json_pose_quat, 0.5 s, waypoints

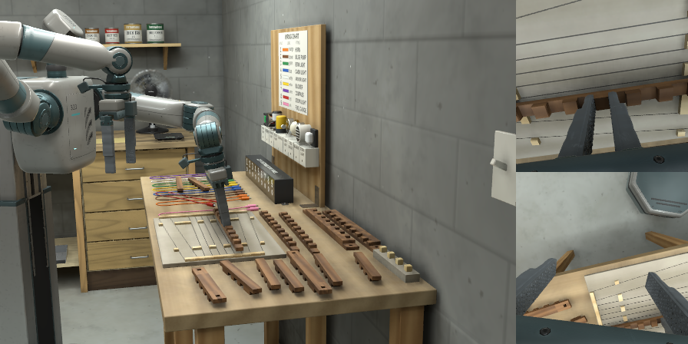R 429 -424 263, 0 0 -100, 0 100 0, 128. L 641 -175 50, 16 7 -99, -37 93 0, 20. Base. Camera 1051 -1945 550, -17 97 -19, 99 17 -1
{"right": {"position": [0.429, -0.424, 0.263], "rotation": [0.001, 0.000, -1.000, -0.001], "gripper": 0.128}, "left": {"position": [0.641, -0.175, 0.050], "rotation": [0.084, -0.189, 0.978, 0.018], "gripper": 0.020}, "base": [0.000, 0.000, 0.000]}

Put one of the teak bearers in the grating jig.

{"left": {"position": [0.641, -0.176, 0.039], "rotation": [0.084, -0.189, 0.978, 0.017], "gripper": 0.000}}
